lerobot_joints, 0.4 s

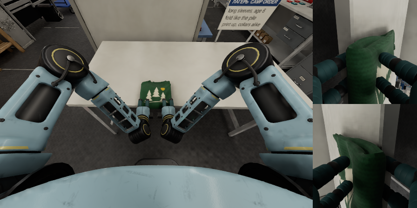R joints 99 4 -141 123 -161 92 147, 444 -59 22, 89 0 -45, -45 0 -89, 35, tips 19 -26 131, 19 25 131, -19 19 129, -19 -24 131. L joints 98 5 -142 124 -163 93 146, 443 66 20, 89 0 -45, 45 0 89, 29, tips 19 25 130, 19 -21 130, -19 -21 130, -19 21 130. Torso joints 642. Base. Head 0 57. Camera 122 0 528, 54 0 -84, 0 -100 0
{"right_j1.pos": 98.8, "right_j2.pos": 3.7, "right_j3.pos": -141.4, "right_j4.pos": 123.5, "right_j5.pos": -161.5, "right_j6.pos": 92.3, "right_j7.pos": 146.5, "right_grip.pos": 32, "right_thumb_x.pos": 18.7, "right_thumb_y.pos": -26.2, "right_thumb_z.pos": 130.8, "right_index_x.pos": 18.6, "right_index_y.pos": 25.4, "right_index_z.pos": 130.9, "right_middle_x.pos": -18.6, "right_middle_y.pos": 19.4, "right_middle_z.pos": 129.2, "right_ring_x.pos": -18.6, "right_ring_y.pos": -24.5, "right_ring_z.pos": 130.9, "left_j1.pos": 98.0, "left_j2.pos": 5.3, "left_j3.pos": -141.7, "left_j4.pos": 124.0, "left_j5.pos": -162.7, "left_j6.pos": 92.8, "left_j7.pos": 145.5, "left_grip.pos": 26, "left_thumb_x.pos": 18.6, "left_thumb_y.pos": 24.6, "left_thumb_z.pos": 130.1, "left_index_x.pos": 18.6, "left_index_y.pos": -20.9, "left_index_z.pos": 129.6, "left_middle_x.pos": -18.6, "left_middle_y.pos": -21.1, "left_middle_z.pos": 129.7, "left_ring_x.pos": -18.6, "left_ring_y.pos": 21.4, "left_ring_z.pos": 129.7, "t1.pos": 642.1, "forward.pos": 0.0, "left.pos": 0.0, "turn_left.pos": 0.0, "pan.pos": 0.0, "tilt.pos": 57.3}

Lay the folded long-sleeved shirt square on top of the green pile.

{"right_j1.pos": 98.0, "right_j2.pos": 3.4, "right_j3.pos": -141.8, "right_j4.pos": 123.1, "right_j5.pos": -161.8, "right_j6.pos": 92.7, "right_j7.pos": 146.8, "right_grip.pos": 0, "right_thumb_x.pos": 18.7, "right_thumb_y.pos": -8.4, "right_thumb_z.pos": 125.7, "right_index_x.pos": 18.6, "right_index_y.pos": -0.8, "right_index_z.pos": 122.2, "right_middle_x.pos": -18.6, "right_middle_y.pos": -1.6, "right_middle_z.pos": 121.8, "right_ring_x.pos": -18.6, "right_ring_y.pos": 1.6, "right_ring_z.pos": 122.1, "left_j1.pos": 97.7, "left_j2.pos": 4.7, "left_j3.pos": -142.1, "left_j4.pos": 124.0, "left_j5.pos": -162.7, "left_j6.pos": 93.2, "left_j7.pos": 146.1, "left_grip.pos": 0, "left_thumb_x.pos": 18.6, "left_thumb_y.pos": 5.7, "left_thumb_z.pos": 124.1, "left_index_x.pos": 18.6, "left_index_y.pos": 5.1, "left_index_z.pos": 119.0, "left_middle_x.pos": -18.6, "left_middle_y.pos": 5.4, "left_middle_z.pos": 119.2, "left_ring_x.pos": -18.6, "left_ring_y.pos": -5.5, "left_ring_z.pos": 119.2, "t1.pos": 641.7, "forward.pos": 0.1, "left.pos": 0.0, "turn_left.pos": 0.0, "pan.pos": 0.0, "tilt.pos": 57.3}
